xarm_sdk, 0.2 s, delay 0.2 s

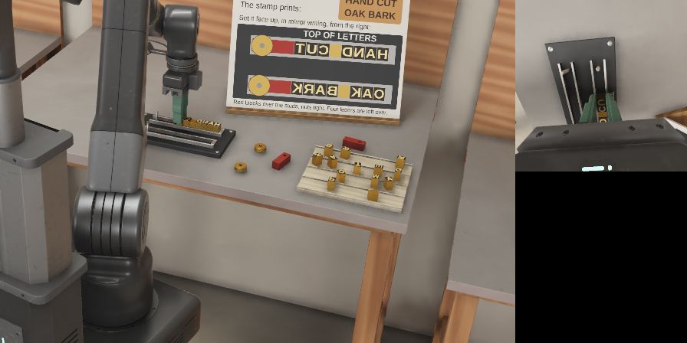R 552 178 890, 0 0 -100, 98 22 0, 17. Camera -920 -749 1800, 77 38 -52, 48 -88 7
arm.set_servo_cartesian([552.5, 177.5, 889.8, -179.9, 0.1, 102.7])
arm.set_gripper_position(133)

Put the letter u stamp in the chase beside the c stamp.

arm.set_servo_cartesian([552.8, 175.4, 887.3, -179.9, 0.1, 102.7])
arm.set_gripper_position(211)
